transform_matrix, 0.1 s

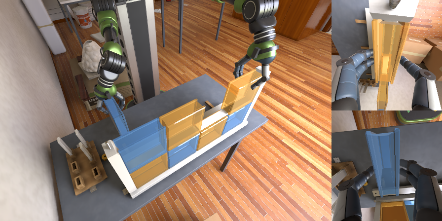R 419 -393 133, 0 3 -100, 0 100 3, 50, tips 0 -34 145, 12 33 147, -12 34 147. L 744 63 305, -2 -13 -99, 100 0 -2, 50, tips 0 34 145, 12 -33 147, -12 -33 146. Base. Camera 1016 -453 706, -58 34 -74, 53 85 -3
right matrix: -1.000 -0.001 -0.001 0.419 -0.001 0.999 0.032 -0.393 0.001 0.032 -0.999 0.133; gripper: 0.050; thumb: 0.000 -0.034 0.145; index: 0.012 0.033 0.147; middle: -0.012 0.034 0.147
left matrix: -0.001 1.000 -0.023 0.744 0.991 -0.002 -0.134 0.063 -0.134 -0.022 -0.991 0.305; gripper: 0.050; thumb: 0.000 0.034 0.145; index: 0.012 -0.033 0.147; middle: -0.012 -0.033 0.146
base: 0.000 0.000 0.000

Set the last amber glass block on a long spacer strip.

right matrix: -1.000 -0.002 0.001 0.420 -0.002 1.000 0.031 -0.393 -0.001 0.031 -1.000 0.127; gripper: 0.032; thumb: 0.000 -0.021 0.142; index: 0.012 0.023 0.145; middle: -0.012 0.024 0.145
left matrix: -0.001 1.000 -0.023 0.743 0.991 -0.002 -0.134 0.063 -0.134 -0.023 -0.991 0.331; gripper: 0.062; thumb: 0.000 0.042 0.145; index: 0.012 -0.040 0.147; middle: -0.012 -0.040 0.146
